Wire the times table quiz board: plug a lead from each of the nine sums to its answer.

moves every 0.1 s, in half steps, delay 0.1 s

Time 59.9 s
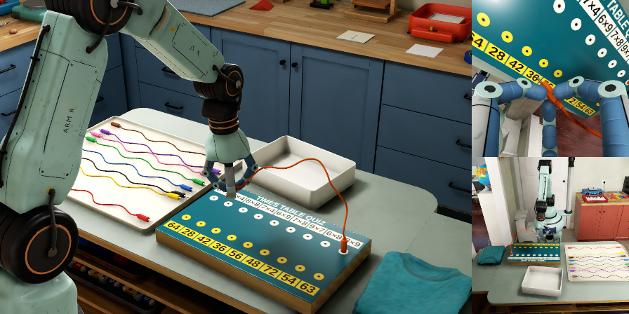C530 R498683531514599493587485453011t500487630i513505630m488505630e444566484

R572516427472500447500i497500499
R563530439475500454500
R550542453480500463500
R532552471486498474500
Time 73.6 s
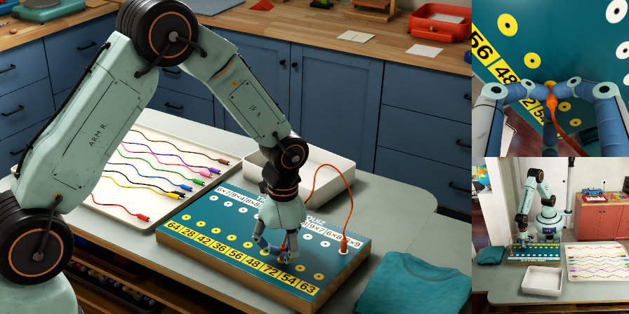C530 R520709510500600500599500486007t500490633i511505634m489506634e468579486

R500496500
R500494500
R500494500
R500494500
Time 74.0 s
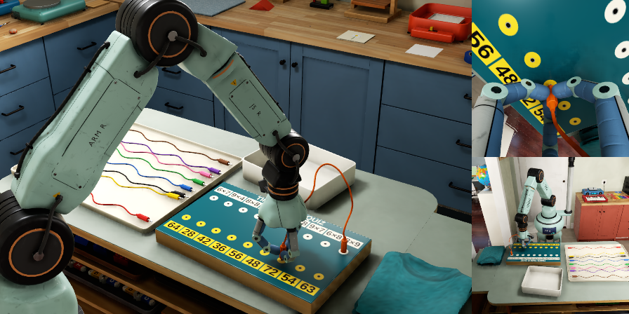C530 R520708510500600500599500486007t500490633i511505634m489506634e468579485

hold
hold
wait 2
R500502500
R500506500
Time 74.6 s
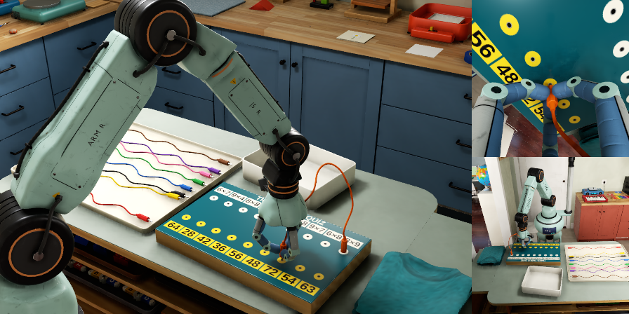C530 R520707510500600500599500486007t500490633i511505634m489506634e468578485

R500510500
R500514500
R500514500
R500516500
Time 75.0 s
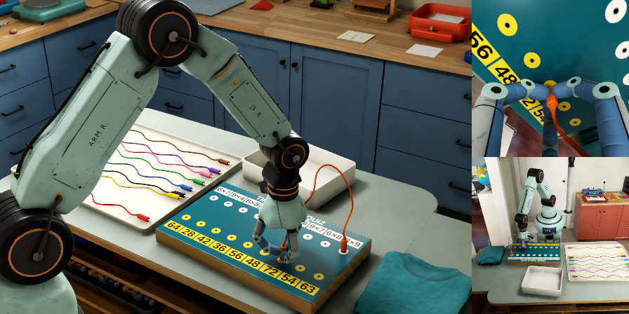C530 R520709510500600500599500486007t500490633i511505634m489506634e468579486

R500518500
R500520500
R500518500
hold
